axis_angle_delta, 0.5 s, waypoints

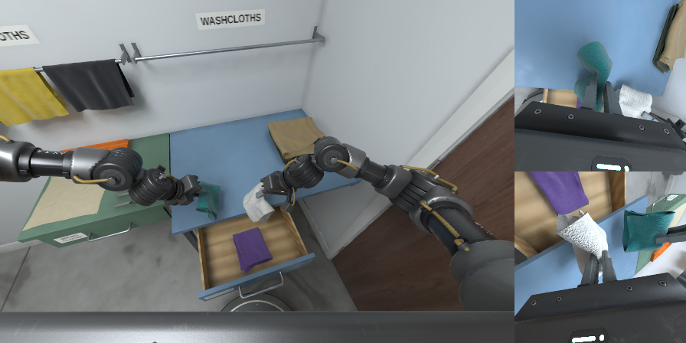R 484 -13 941, 13 59 -80, -26 80 54, 8. L 492 201 946, 47 -32 -82, 27 -83 48, 13. Base. Head 0 50. Camera 126 0 1504, 64 0 -77, 0 -100 0

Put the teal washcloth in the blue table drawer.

right position: 0.1 0.0 0.0; rotation: -0.07 0.66 -0.74 0.2; gripper: 0.5
left position: 0.1 0.0 -0.1; rotation: -0.28 0.50 0.82 0.2; gripper: 0.7
base: -8.0 0.0 0.0
head: 0.1 0.0
